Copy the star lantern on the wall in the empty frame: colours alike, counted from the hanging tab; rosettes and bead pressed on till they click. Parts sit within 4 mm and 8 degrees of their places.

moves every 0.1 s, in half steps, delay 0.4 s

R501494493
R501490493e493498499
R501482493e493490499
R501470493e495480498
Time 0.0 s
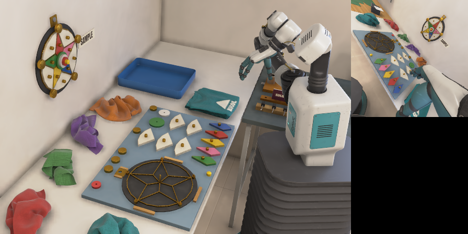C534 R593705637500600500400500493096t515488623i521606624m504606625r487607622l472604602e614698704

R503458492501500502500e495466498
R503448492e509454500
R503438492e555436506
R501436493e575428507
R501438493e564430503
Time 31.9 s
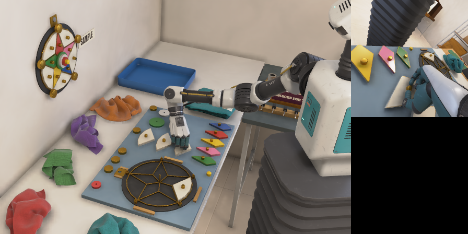C534 R521778609500600500528500404006t517531607i518560608m506544574r490541566l479539560e580709600

Rt501505496i501494495m500500497r500500497l500500497
R501492497t501508496i502491495l501500497
R502484495501502502500t500507496m500500497r500500497
R501472493501508502500m500500497r500500497l501501498
R501462488501516502500m500500497l501500498
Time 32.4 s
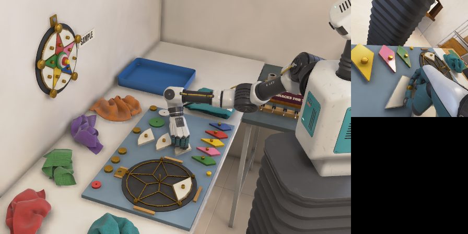C534 R521779609500600501528501404003t518532607i519557608m506544574r490541566l479539559e579709600

R500458482501524502500m500500497r500500497l500500498
R499460476502534504500t501506497m500500497r500500497l500500498
R499466471500540504500
R498470470500542504500m500500497r500501497l500501498
R498476470500542504500
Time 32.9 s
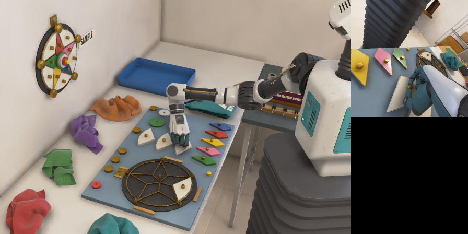C534 R520774608499600501522502402002t518534606i520557608m506544568r490541561l479540555e583708603

R495480469502542504500
R495484469502542504500m500501498r499501499l500501499
R495486469503542505500
R496488470503542505500
R496490470502540504500
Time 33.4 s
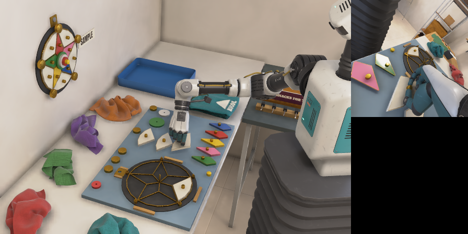C534 R520767602497600503489503401002t518534606i520557608m506544564r490541557l479541552e596703614

R495490469502540504500
R495492469504540503500
R495494469504542503500
R494494467504542503500
R494496467504542503500
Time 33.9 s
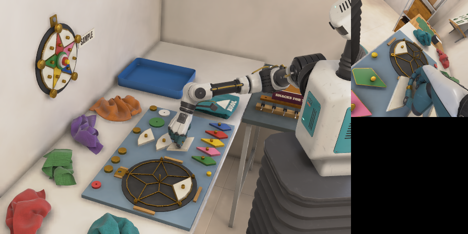C534 R518765595496600507456504410003t518534606i520557608m506545563r490542556l478542551e606698619

R495496469505542502500
R495498469505542502500
R494498470505542502500
R493500468505542502500
R494500470504542500500
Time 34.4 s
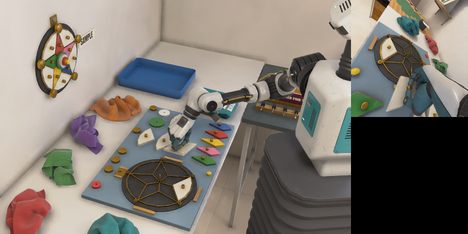C534 R517764588497599511428505431003t518534606i520557608m506545563r490542556l478542551e612704616

R494502470504540500500
R492504471504540500500
R494508470506542499500
R494510470506542499500
R495512471504538500500
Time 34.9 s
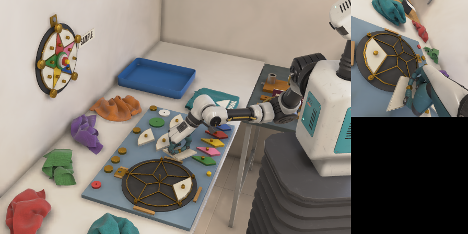C534 R516764581500599515408506460003t518534606i520557608m506545563r490542556l478542551e616720599

R495514476504532500500
R495516480504524498500
R497518486504516498500
R498514492502510499500
hold
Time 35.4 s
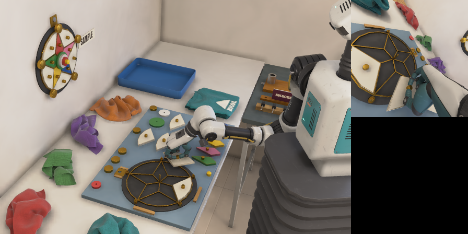C534 R515767575506598517401507493003t518534606i520557608m506545563r490542556l478542551e614732575

hold
hold
R501498497
Rt501506497i500490494r500501499
hold
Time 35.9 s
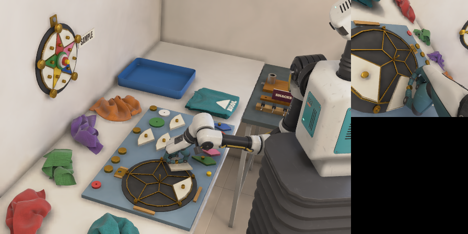C534 R514770573509598517400508504003t518534606i520557608m506545563r490542556l478542551e613734565

R499500498
hold
hold
hold
R498508496500498500500
R496520493502496499500
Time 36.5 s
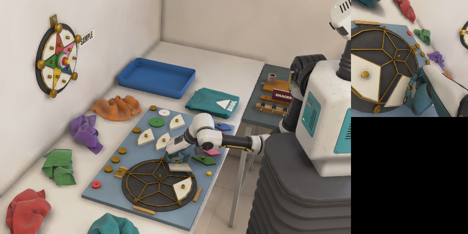C534 R514771573509598517400508503003t518533606i518557608m506545563r490543556l478542551e613734564

R495522491
R495516491
R493506490496500502500
R492504488492500506500
R495504494486500512500
R502506499480500514500
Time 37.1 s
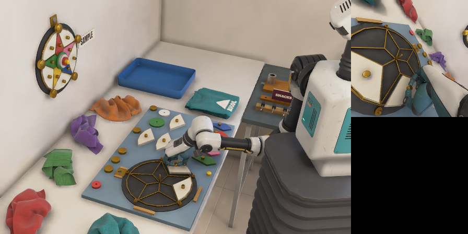C534 R514774572509598518400509502003t518533606i518557608m506545563r490543556l478542551e612734563

R505506502479500515500
R506506504482500513500
R504504503489500510500
hold
hold
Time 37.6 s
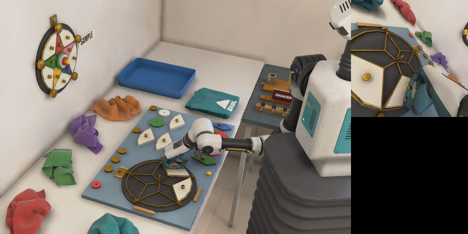C534 R512776571503599510400503501003t518533606i518557608m506545563r490543556l478542551e615734566

hold
Rt500503498i501495497
R499496498t499500500i500499500
R499494498t500497501i500502500
R499492498t500495501i499504500
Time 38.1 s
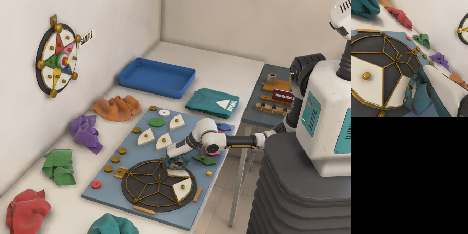C534 R513777571496600501400496501003t518533606i518557608m506545563r490543556l478542551e619732572

R500482500t500491500i499511499m500499503r500499502l500499501
R500474504500502500500t499493500m500499507r501497503l500500503
R503464528500510500500t499498499i499506499m500498507r500498506l500499504
R504460556499518498500i500501500m500500506r500499504
R505462594499528498500m500500505l501497504
R504468619499534498500r500500502l501498503
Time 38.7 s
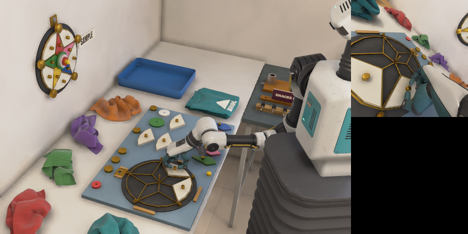C534 R513775571496600501400496501014t518526607i517565608m506544564r490542557l478541552e619732572

R506478636499538498500r500500502l501499503
R505484639499540498500r500500502
R505488639501540497500r500500502
R504492637501540497500r500500502l500500501
R505496639501540497500r500500502
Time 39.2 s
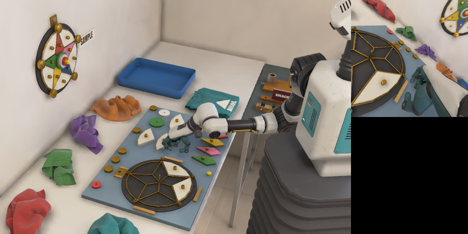C534 R514768591497600501402497521015t517526606i517568608m506543574r490540563l479539558e619725590

R507502638499542498500
R506506640500542500500
R508512635500540500500
R506516618502534499500
R505520594500528500500
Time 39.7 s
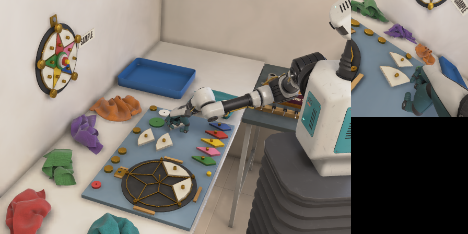C534 R515766625500600501414499552015t517526606i517568608m506543574r490540566l479539560e617705614

R502524562500518500500
R501522533502510499500
R501514511502504499500
hold
hold
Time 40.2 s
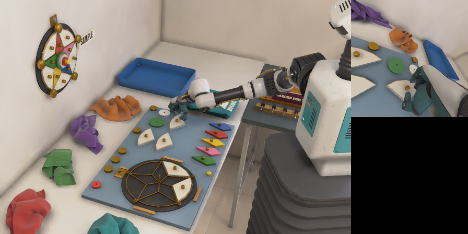C534 R516770654500600499433501574015t517526606i517568608m506543574r490540566l479539560e610701618

hold
hold
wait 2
R499494498
hold
hold
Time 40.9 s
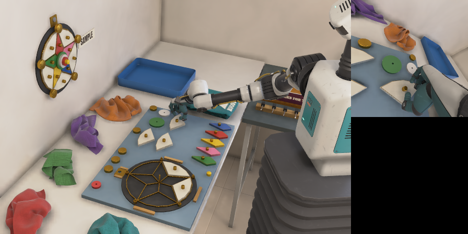C534 R516773657500600500435500576015t517526606i517568608m506543574r490540566l479539560e608704615

hold
R499512494t500505500i500495500
R498528492501500502500
R498530492i501495500
R500518496i501495500
R501506497t500501500i500495500
Rt500502500i500495500
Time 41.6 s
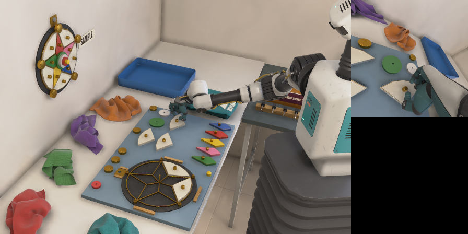C534 R516775657500600500435500576011t517528606i517566608m506543574r490540566l479539560e608704615

Rt500503500i500495500
R501498497t500504500i500501500
Rt500500499i500498499
R501496497t501503498i501495497m500500499r500500498l500501499
R500488496t501505497i501492496m500500497r500500497l501500497
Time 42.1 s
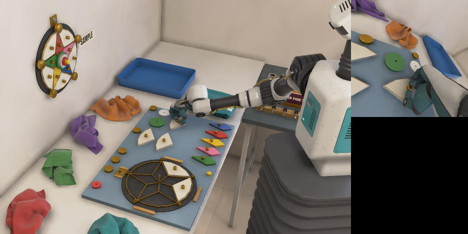C534 R516779656500600500435500576003t517532607i518558608m506543574r490540566l479539560e606708612

R498478492500496500500t501507497i501492496r500500497l501501497
R497464477501490502500t501508496i502491496m500500497r500500497
R495454455501482502500m500500497r500500497l501500498
R492452430502472504500m500500497r500500497l500500498
R488456410502464504500m500500497r500500497l500500498
R487464399502458504500
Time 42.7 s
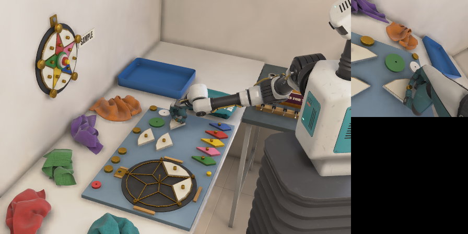C534 R515776655499600500434500575002t517534606i518558608m507543571r490540563l479540557e607707612

R487470399500458504500m500500497r500501497l500501498
R485476400498458505500
R485480400498458505500
R484482398498458505500m500501498r500501499l500501498
R487484399498458505500
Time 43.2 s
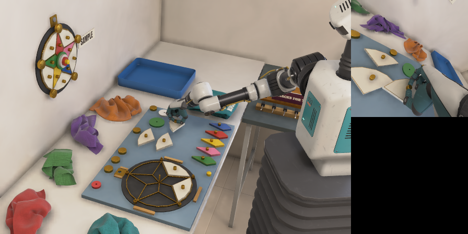C534 R513767637496600502417496555002t518534606i519557608m507543567r490540559l479540554e614700618

R485486400498458505500
R485488400498456505500m500501499r499501499
R484490398498458505500
R485492400497458504500
R485494400496458504500
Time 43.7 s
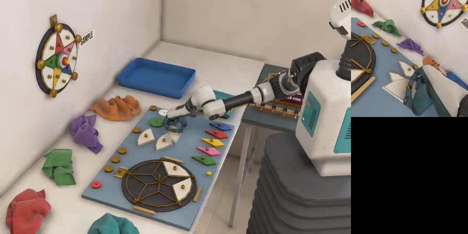C534 R510763613492600499403492523002t518534606i519557608m507544563r490542557l478541551e617703616

R485494400496458504500
R485496400496458504500
R485496400496458504500
R485500400496458504500
R485500400496458504500
